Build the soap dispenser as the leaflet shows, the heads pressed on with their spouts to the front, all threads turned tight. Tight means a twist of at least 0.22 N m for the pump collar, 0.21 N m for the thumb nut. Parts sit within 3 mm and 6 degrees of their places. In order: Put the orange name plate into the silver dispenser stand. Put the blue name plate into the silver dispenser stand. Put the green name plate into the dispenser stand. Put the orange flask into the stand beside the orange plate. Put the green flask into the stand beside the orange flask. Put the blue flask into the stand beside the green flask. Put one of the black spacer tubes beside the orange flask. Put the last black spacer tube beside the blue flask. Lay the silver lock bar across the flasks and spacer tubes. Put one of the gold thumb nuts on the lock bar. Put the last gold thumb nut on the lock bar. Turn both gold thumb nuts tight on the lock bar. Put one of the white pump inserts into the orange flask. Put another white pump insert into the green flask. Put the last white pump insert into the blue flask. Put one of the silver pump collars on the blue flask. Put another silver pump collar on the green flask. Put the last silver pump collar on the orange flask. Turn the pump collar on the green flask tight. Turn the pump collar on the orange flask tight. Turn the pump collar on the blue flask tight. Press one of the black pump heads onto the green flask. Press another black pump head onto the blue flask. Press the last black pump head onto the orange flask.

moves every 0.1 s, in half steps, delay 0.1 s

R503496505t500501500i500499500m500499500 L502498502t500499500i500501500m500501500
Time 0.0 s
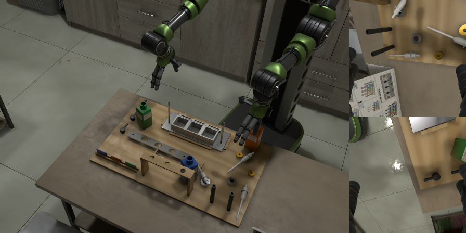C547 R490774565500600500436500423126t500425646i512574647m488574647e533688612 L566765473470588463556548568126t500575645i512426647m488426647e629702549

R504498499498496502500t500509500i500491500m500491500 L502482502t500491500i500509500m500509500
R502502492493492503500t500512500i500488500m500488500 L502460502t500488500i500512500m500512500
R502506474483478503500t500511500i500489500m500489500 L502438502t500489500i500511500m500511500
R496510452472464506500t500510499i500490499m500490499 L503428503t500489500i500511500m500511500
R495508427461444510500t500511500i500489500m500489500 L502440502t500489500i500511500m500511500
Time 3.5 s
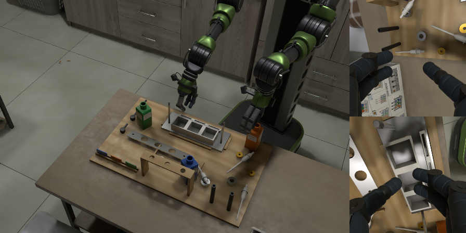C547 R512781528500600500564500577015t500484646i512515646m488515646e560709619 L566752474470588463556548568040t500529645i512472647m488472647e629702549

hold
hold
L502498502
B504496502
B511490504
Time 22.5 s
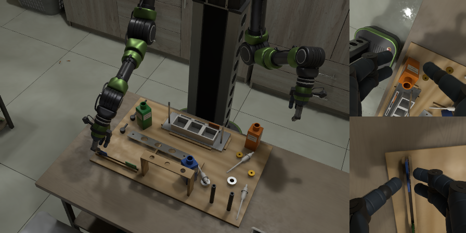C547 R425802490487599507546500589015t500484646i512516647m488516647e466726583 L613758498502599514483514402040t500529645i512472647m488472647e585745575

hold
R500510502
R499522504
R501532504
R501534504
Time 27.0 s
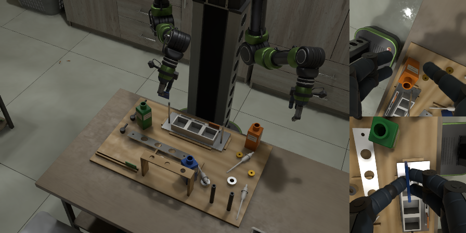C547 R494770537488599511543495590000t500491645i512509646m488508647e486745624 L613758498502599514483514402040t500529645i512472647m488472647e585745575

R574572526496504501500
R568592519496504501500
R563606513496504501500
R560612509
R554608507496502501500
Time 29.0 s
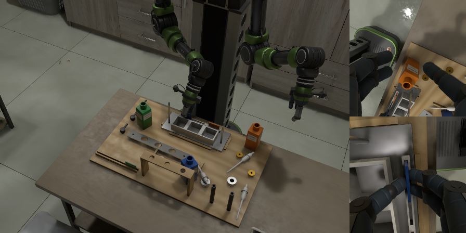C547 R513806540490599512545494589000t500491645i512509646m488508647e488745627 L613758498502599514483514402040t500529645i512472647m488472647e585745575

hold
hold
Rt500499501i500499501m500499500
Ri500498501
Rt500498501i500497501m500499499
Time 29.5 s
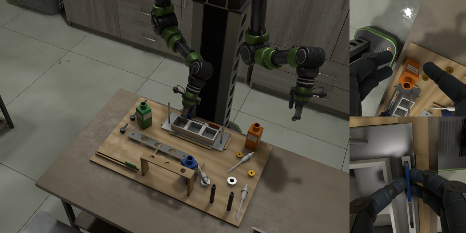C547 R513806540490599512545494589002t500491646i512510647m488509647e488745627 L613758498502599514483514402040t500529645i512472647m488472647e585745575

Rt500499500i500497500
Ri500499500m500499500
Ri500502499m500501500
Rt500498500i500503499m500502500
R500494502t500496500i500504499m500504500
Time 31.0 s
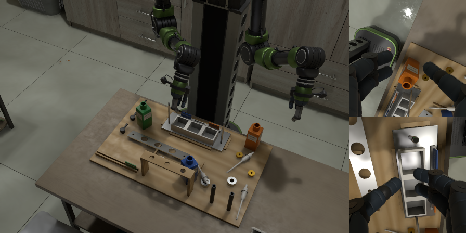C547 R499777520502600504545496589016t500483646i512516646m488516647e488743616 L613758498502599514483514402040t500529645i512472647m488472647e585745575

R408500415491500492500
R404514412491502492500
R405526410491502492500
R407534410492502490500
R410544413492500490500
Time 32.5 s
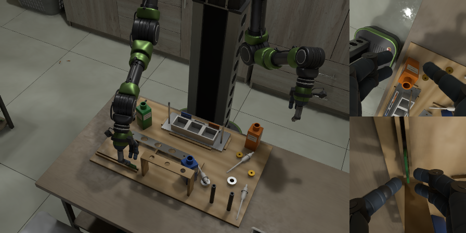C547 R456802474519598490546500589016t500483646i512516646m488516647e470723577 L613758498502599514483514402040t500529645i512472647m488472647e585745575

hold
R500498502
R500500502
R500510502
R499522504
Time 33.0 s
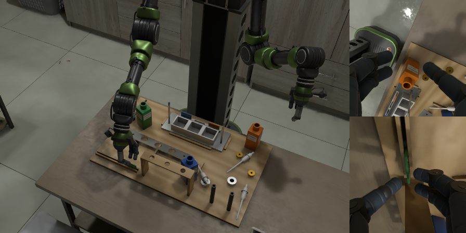C547 R456802474519598490546500589016t500483646i512516646m488516647e470723577 L613758498502599514483514402040t500529645i512472647m488472647e585745575

R499532506
R499536506
R499530506
R499518504500500500500
R499508504
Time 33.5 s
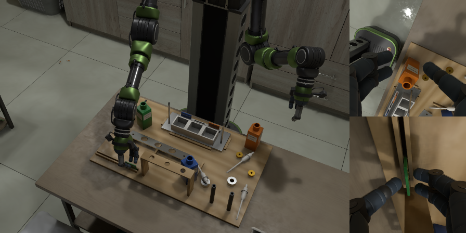C547 R456809474519598490546500589016t500483646i512516646m488516647e469720574 L613758498502599514483514402040t500529645i512472647m488472647e585745575

hold
hold
R500498502
hold
hold
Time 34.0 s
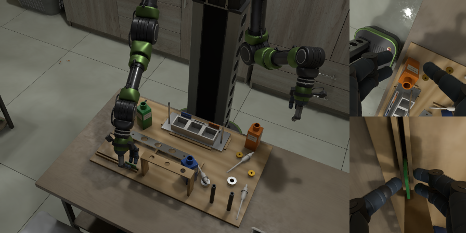C547 R456809474519598490546500589016t500483646i512516646m488516647e469719573 L613758498502599514483514402040t500529645i512472647m488472647e585745575

hold
Rt500507500i500492500m500492499
hold
Rt500506500
Ri500497500m500497500
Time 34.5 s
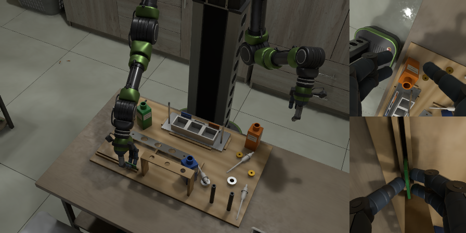C547 R456809474519598490546500589003t500489646i512509646m488509646e469719573 L613758498502599514483514402040t500529645i512472647m488472647e585745575

Rt500502500
Rt500503499i500498500m500498500
Rt500504499i500497500m500497500
Ri500496500m500496500
Rt500505498i500495499m500495499
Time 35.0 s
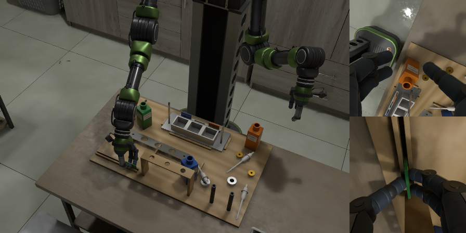C547 R456809474519598490546500589001t500490646i512508647m488509647e469719573 L613758498502599514483514402040t500529645i512472647m488472647e585745575

Ri500495498m500495498
Rt500505497
Rt500506497i500496497m500496497
hold
R499494504
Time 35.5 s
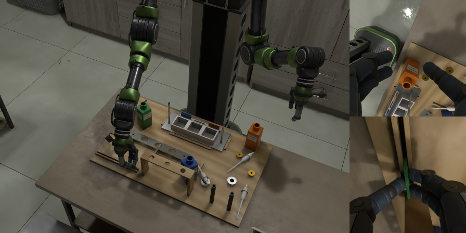C547 R456809474519598491546500589000t500491645i512508646m488508646e469719573 L613758498502599514483514402040t500529645i512472647m488472647e585745575

R501482504
R506468509
R527456526
R553450548
R579450570
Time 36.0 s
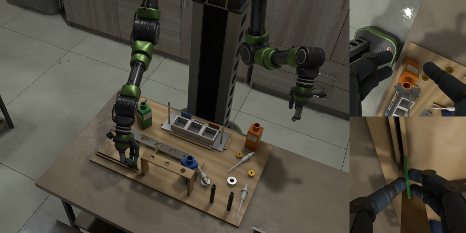C547 R461802479519598490546500589000t500491645i512508646m488508646e472727581 L613758498502599514483514402040t500529645i512472647m488472647e585745575

R595452582498500502500
R604460588
R606468588498500502500
R608476589
R608484589498500500500
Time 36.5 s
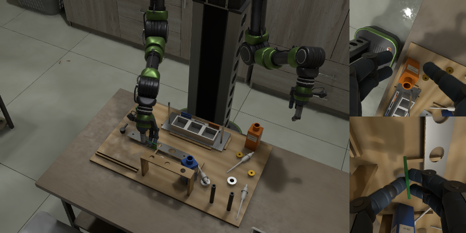C547 R481795495517598489546502589000t500491645i512508646m488508646e482740603 L613758498502599514483514402040t500529645i512472647m488472647e585745575

R610490589
R610494587
R610494587
R610494587502500498500
R610496587
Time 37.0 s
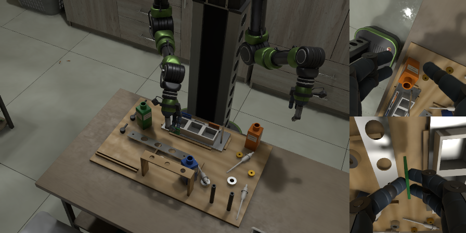C547 R504794513517598488546503589000t500491645i512508646m488508646e486744620 L613758498502599514483514402040t500529645i512472647m488472647e585745575

R608496587503500497500
R607500584503500497500
R599506581
R572530567
R541548550502500498500
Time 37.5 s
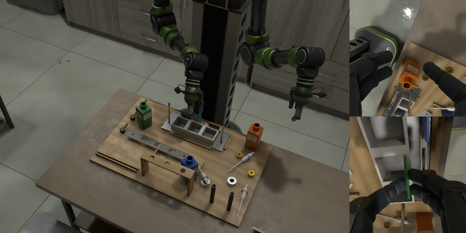C547 R526795530518598489547501588000t500491645i512508646m488508646e487745629 L613758498502599514483514402040t500529645i512472647m488472647e585745575

R514546530
hold
hold
hold
hold
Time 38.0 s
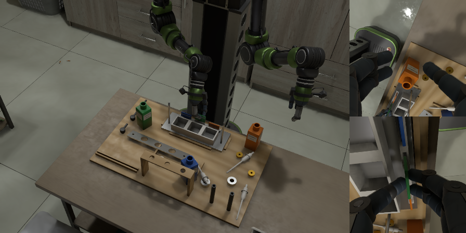C547 R528801533519598490547500588000t500491645i512508646m488508646e486746631 L613758498502599514483514402040t500529645i512472647m488472647e585745575

R498504502505498497500
R498508500509496494500
R498514498509496494500
R498518498507496495500
R498522502
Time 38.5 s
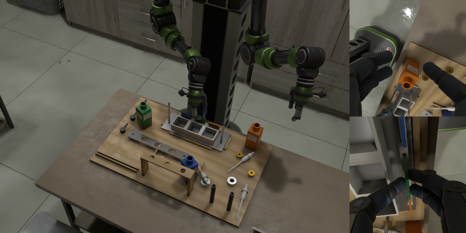C547 R528803532522597496545494589000t500491645i512508646m488508646e487745629 L613758498502599514483514402040t500529645i512472647m488472647e585745575

R498520502
R497518503
R498512502
hold
R500502502
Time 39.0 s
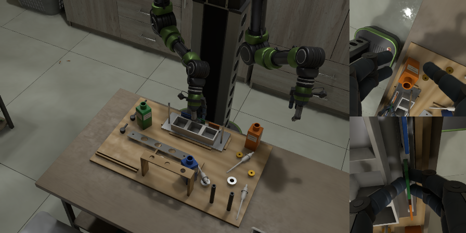C547 R528806532522597496544493589000t500491645i512508646m488508646e487745629 L613758498502599514483514402040t500529645i512472647m488472647e585745575

hold
hold
hold
Rt500500501i500499500m500499500 L478512508498512500500
Rt500499500i500499500m500499500 L454526513498528502500
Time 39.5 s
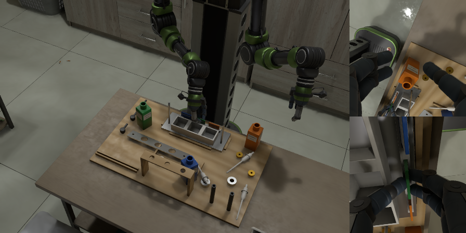C547 R528806533522597496544493589000t500491645i512509646m488509646e487745629 L613758498502599514482514403040t500529645i512472647m488472647e585745575

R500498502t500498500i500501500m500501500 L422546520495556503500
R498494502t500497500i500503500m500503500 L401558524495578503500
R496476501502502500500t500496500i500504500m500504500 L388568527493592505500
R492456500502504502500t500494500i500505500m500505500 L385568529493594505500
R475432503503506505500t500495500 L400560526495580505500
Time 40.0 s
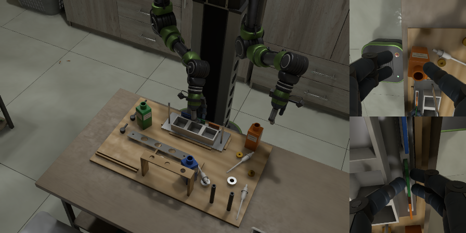C547 R527803532522598497545493589009t500487645i512513647m488513647e487745629 L593771502506599508435510425040t500529645i512472647m488472647e579746588

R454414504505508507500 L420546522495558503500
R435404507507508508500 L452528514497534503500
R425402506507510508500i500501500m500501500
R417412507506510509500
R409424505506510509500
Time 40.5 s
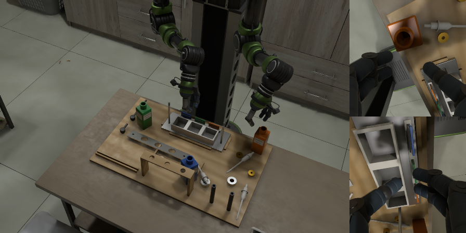C547 R513783533516599499552492585015t500484645i512515647m488515647e486745629 L582777505506600504417508445040t500529645i512472647m488472647e579746593

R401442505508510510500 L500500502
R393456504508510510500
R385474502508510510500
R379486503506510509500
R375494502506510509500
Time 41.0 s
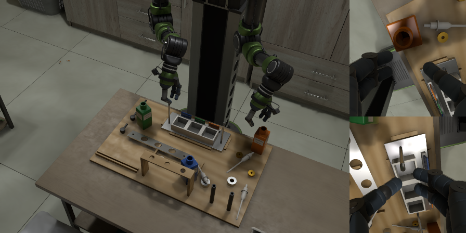C547 R489776534510599504558491581015t500484645i512515647m488515647e484745627 L582777504506600504417507445040t500529645i512472647m488472647e579746593

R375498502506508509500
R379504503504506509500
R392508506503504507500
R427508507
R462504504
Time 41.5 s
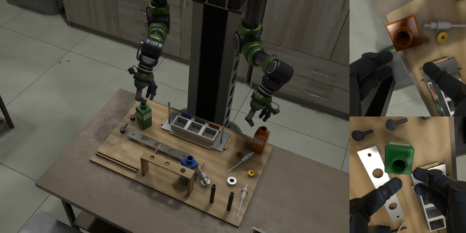C547 R467777534506600506562491578015t500484645i512515647m488515647e482745627 L582777504506600504417507445040t500529645i512472647m488472647e579746593

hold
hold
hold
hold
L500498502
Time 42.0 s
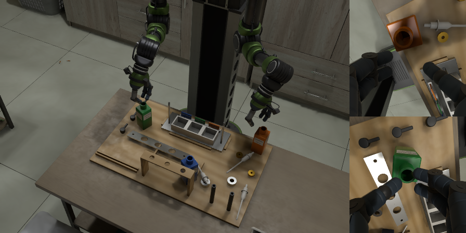C547 R466777534505600506562492578015t500484645i512515647m488515647e482745627 L582777505506600504417507445040t500529645i512472647m488472647e579746593

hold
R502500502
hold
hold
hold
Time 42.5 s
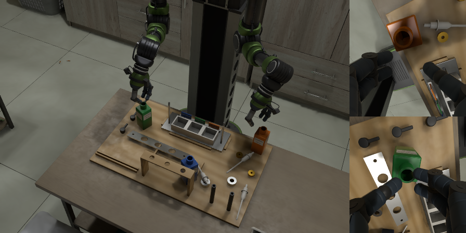C547 R466777534505600506562492578015t500484645i512515647m488515647e482745627 L582777505506600504417507445040t500529645i512472647m488472647e579746593

L524498483
L544498466500500498500
L544498466
hold
hold
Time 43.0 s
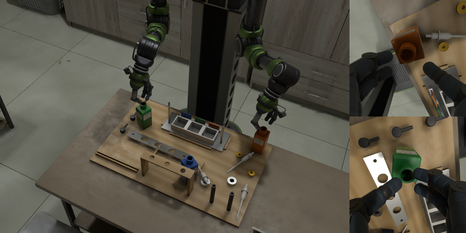C547 R466777534505600506562492578015t500484645i512515647m488515647e482745627 L588777500507600505417508445040t500529645i512472647m488472647e580746587

hold
hold
hold
hold
R500500500 L500500500
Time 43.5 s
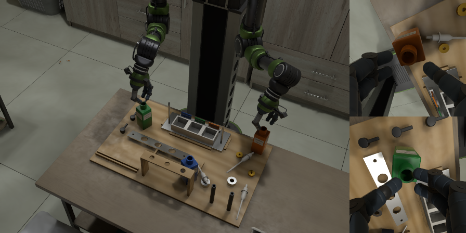C547 R466777534505600506562492578015t500484645i512515647m488515647e482745627 L588777500507600504417508445040t500529645i512472647m488472647e580746587

L498500500
hold
hold
hold
Rt500495500i500504500m500504500 L499512504
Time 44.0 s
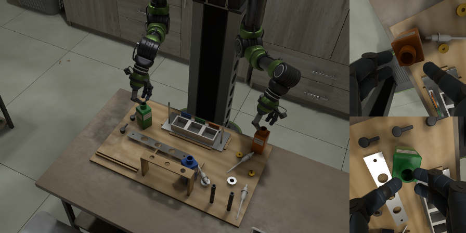C547 R466777534505600506562492578015t500484645i512516647m488516647e482745627 L588777499507600504417508445040t500529645i512472647m488472647e580746587

R500500502t500487500i500513500m500512500 L502524502
R500510502500502500500i500512500m500512500 L501538504500502500500
R500524502 L502540502
R502536502 L499534504
R502542502 L500524502
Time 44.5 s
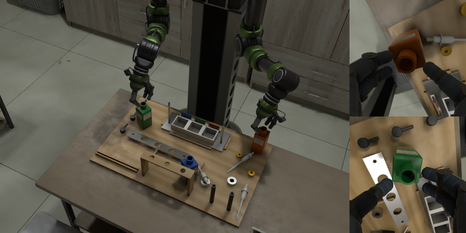C547 R466780534505600506562492578039t500471645i512527647m488527647e482745627 L588784499507600505416508446040t500529645i512472647m488472647e579746588

R500536502 L500512502
R500526502
hold
hold
hold
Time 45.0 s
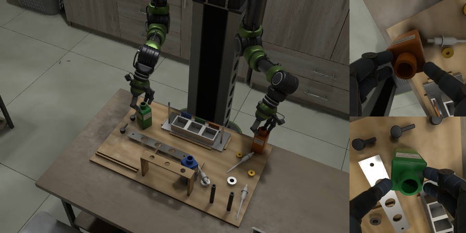C547 R466786534505600506562492578040t500471645i512528647m488528647e482746629 L588786499507600505416508446040t500529645i512472647m488472647e579746589

hold
Lt500492500i500508500m500508500
Lt500497500i500502500m500502500
Lt500487496i500510497m500510497
Lt500495500i500505500m500505500
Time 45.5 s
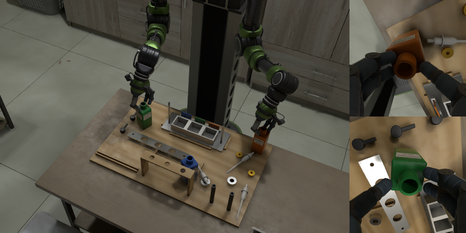C547 R466786534505600506562492578040t500471645i512528647m488528647e482746629 L588786499507600504416508446029t500523645i512477646m488477646e579746589

Lt500497501
Lt500505502i500497501m500502501
Lt500495499i500504499m500504499
Lt500481492i500515495m500514495
Lt500471486i500523491m500521491
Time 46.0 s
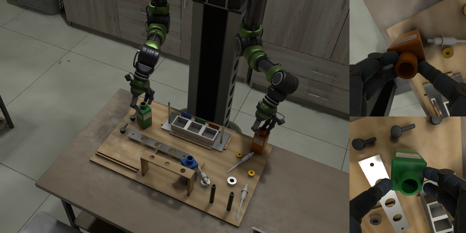C547 R466786534505600506562492578040t500471645i512528647m488528647e482746629 L588786499507600504416508446019t500518644i512481646m488483646e579746589

Lt500473486i500523490m500522490
L498484502t500476488i500522491m500521491
L495460503t500478489
L488424499498500498500t500478490i500521492m500520492
L480392500499498496500
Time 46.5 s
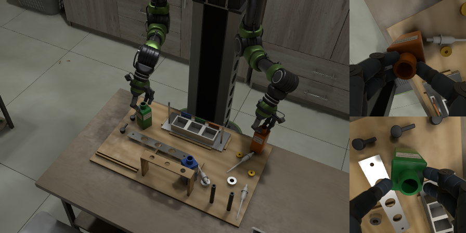C547 R466786534505600506562492578040t500471645i512528647m488528647e482746629 L587778499508600504416509446017t500517643i512482646m488483646e580746588

L470374498500498492500t500479490i500520492m500519492
L459370499500498492500
L447382501500498490500
L430398503500496492500
L410420507500496492500t500480491
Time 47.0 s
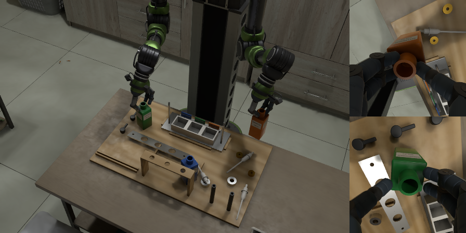C547 R466786534505600506562492578040t500471645i512528647m488528647e482746629 L579755499514599504418513445017t500517643i512482646m488483646e581746578

L391440513499496494500
L376456516
L367466519498498498500
L365472520500496500500
L367480521499496504500
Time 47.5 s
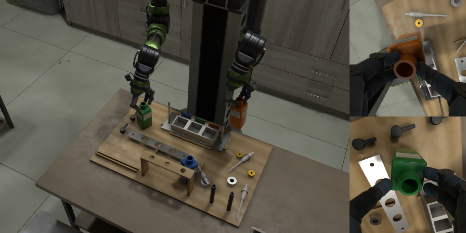C547 R466786534505600506562492578040t500471645i512528647m488528647e482746629 L550745502518598503420516442017t500517643i512482646m488483646e576745572

L381496521501496506500
L403518524500496508500
L435546527502494511500
L467574532500494510500
L493600533502494511500
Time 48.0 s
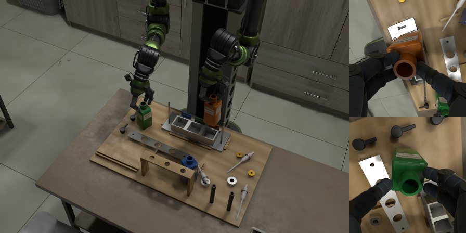C547 R466786534505600506562492578040t500471645i512528647m488528647e482746629 L533753507512599505422512439017t500517643i512482646m488483646e574745575

L511614535500496510500
L518608530500496508500
L517584524499498506500
L511552515499498504500
L505526507
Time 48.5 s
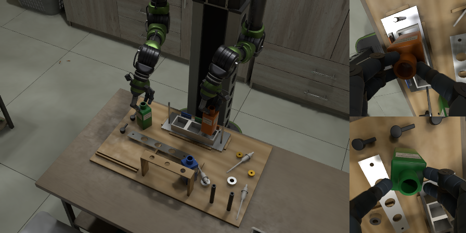C547 R466786534505600506562492578040t500471645i512528647m488528647e482746629 L536771512507600505422509438017t500517643i512482646m488483646e583746591

hold
hold
hold
hold
hold
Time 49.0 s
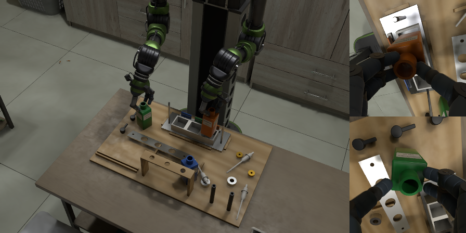C547 R466786534505600506562492578040t500471645i512528647m488528647e482746629 L536772512507600505422508437017t500517643i512482646m488483646e583746592

L500502502501492496500
L500506500501486494500t500481492
L500510500501486494500
L500514500
L502516502500496498500
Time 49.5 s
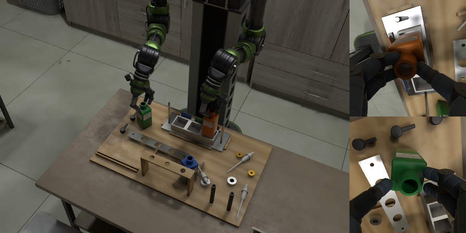C547 R466786534505600506562492578040t500471645i512528647m488528647e482746629 L536774512509599506427511432017t500517644i512482646m488483646e583746591

L501520504m500518493
L502526502t500481492i500519492
L500532502m500517493
L500534502
L502530502
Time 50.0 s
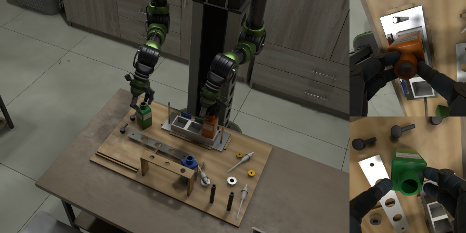C547 R466786534505600506562492578040t500471645i512528647m488528647e482746629 L536780512510599507428512432017t500517644i512482646m488483646e584746593

L502522502
L502514502
L500508502
hold
L500500502
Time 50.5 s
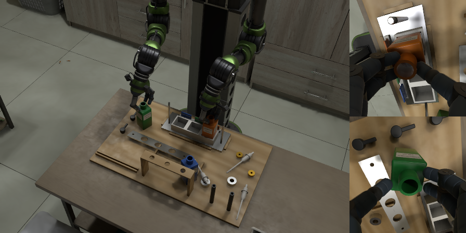C547 R466786534505600506562492578040t500471645i512528647m488528647e482746629 L536783512510599507428512432017t500517644i512482646m488483646e585746594

hold
hold
R500500502t500508500i500491500m500491500 L500500502500502500500t500491497i500510497m500509497
Rt500503499i500497499m500497499 L500500502500504500500t500501500i500501500m500501500
Rt500513496i500489497m500489497 L500498502t500501500i500499500m500499500
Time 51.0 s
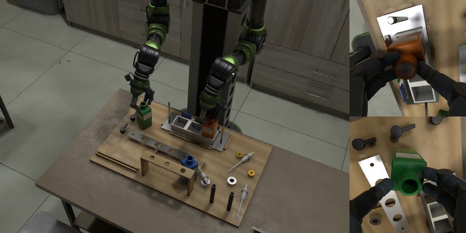C547 R466786534505600506562492578031t500475645i512523646m488523646e482746629 L536783512510599507427512433020t500519644i512481646m488483646e585746594

Rt500504500i500495500m500495500 L502494502t500502500i500497500m500497500
R502498502i500497501m500497501 L502478500t500503500i500496500m500496500
Rt500495502i500498501m500503501 L506456499500498500500t500507500i500493500m500492500
Rt500507498i500494498m500494498 L526430491500494500500t500508500i500493500m500492500
R502494500t500521491i500483494m500483494 L550412484502490498500t500506501
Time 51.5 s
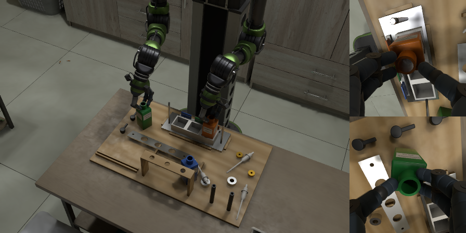C547 R466786534505600506562492578023t500479645i512518646m488520646e482746629 L537777512510599507427512432033t500525644i512475646m488476646e584746592

R508476500496500501500t500530485i500477490m500475490 L570400478502488498500
R519450496492496500500 L583400475502488498500m500498501
R541422490484490501500t500521491i500482493m500482493 L595412477502488498500
R561400484477486501500t500516494i500485494m500485495 L603430479502490498500t500501500
R574388479471482500500 L596466484502492498500
